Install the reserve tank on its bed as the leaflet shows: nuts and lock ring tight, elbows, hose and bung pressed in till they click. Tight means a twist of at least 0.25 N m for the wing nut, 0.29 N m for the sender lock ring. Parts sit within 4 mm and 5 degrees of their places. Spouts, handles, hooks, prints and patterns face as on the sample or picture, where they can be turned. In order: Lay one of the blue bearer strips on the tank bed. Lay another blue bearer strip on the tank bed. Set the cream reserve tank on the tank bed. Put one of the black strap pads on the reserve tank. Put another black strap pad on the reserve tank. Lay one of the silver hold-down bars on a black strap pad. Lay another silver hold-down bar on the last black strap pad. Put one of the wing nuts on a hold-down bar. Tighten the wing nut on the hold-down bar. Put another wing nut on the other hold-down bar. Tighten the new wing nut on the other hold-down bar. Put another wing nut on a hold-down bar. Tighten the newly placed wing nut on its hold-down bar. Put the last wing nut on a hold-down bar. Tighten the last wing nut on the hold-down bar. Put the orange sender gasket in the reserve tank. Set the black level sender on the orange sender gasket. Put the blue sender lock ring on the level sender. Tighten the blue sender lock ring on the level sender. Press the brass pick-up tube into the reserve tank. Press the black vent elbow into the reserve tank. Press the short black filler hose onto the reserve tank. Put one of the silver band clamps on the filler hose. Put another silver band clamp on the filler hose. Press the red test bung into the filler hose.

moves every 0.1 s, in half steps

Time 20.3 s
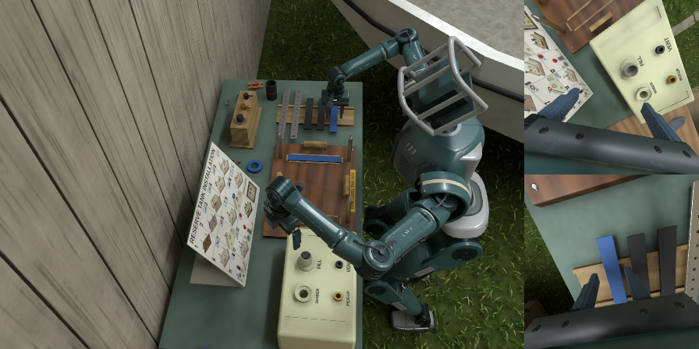C551 R549885637499600500401499513046e618814660 L494827456500600500562500421110e552796416

R499518498
R497528500
R497532500
R499526498
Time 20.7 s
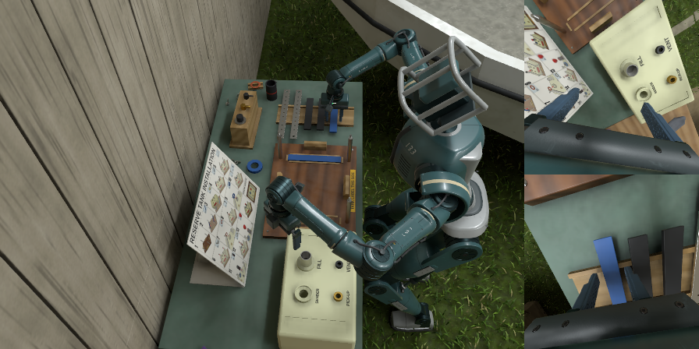C551 R548891637500600500401499513046e616815660 L494827457500600500562500421110e552796416

R500514500
hold
R500502500
R500500500500500500460
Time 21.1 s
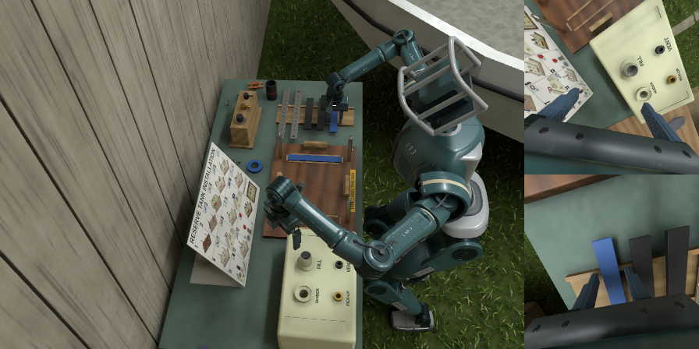C551 R548893637499600500401499513046e616815660 L494827456500600500562500421110e552796416

R500500500500500500460
R500500500500500500460
R500500500500500500466
hold
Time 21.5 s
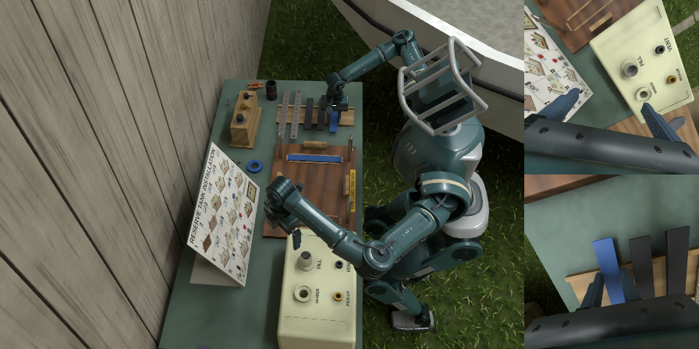C551 R548893637499600500401499513029e616815660 L494827456500600500562500421110e552796416

hold
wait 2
R500490497
R501476494500498500500
R496464483500494500500
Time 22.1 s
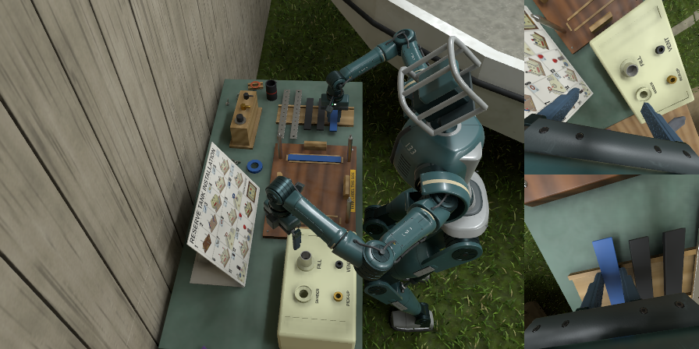C551 R548889636499600500401499512029e617815660 L494827457500600500562500421110e552796416

R492456465500486500500
R488456440500478500500e472490500
R486458422500472500500e453490496
R484464407500468500500e440494492
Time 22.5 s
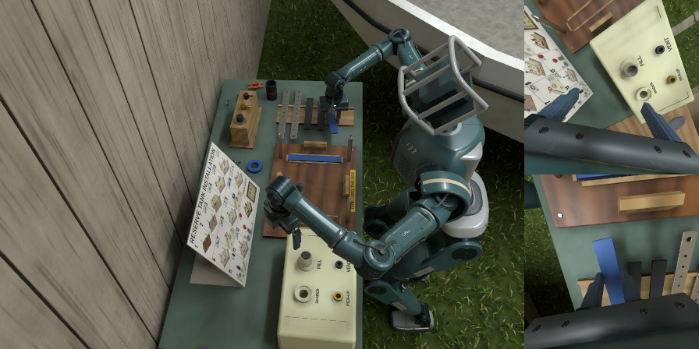C551 R546880622499600501400499495029e611813660 L494827456500600500562500421110e552796416

R484470400499464498500e427494489
R481472397499464498500e419492483
R481472397500464500500e417490477
R482474399500464500500e414490469
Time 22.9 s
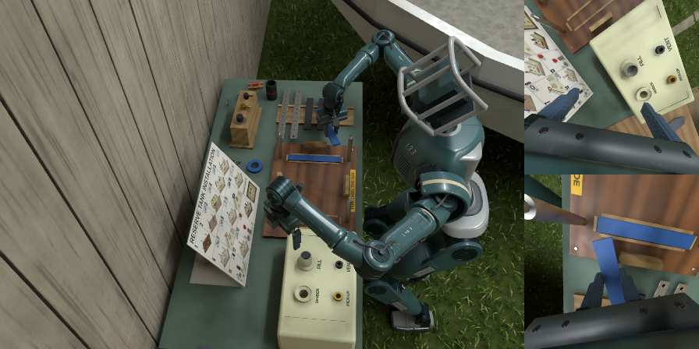C551 R542874600499600501405500469029e594812656 L494827457500600500562500421110e552796416

R482474399500462500500e410490462
R481480397500462500500e410490452
R481488397498464501500e412492445
R481498397499464498500e414498438
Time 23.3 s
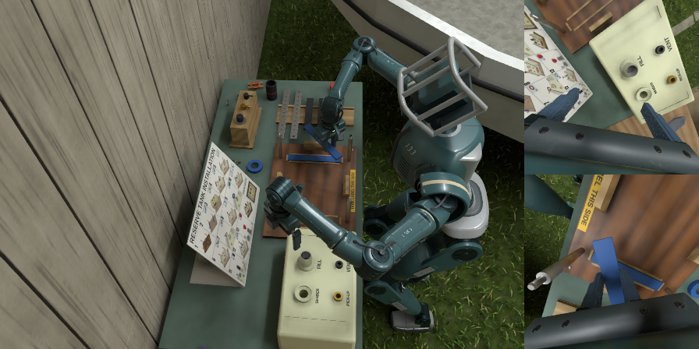C551 R538870578499600501417500444029e575810646 L493827456500600500562500421110e551797416

R483502396497462500500e418500430
R484512394498462501500e423506423
R480514395498464501500e429508418
R481516397500464500500e435510413
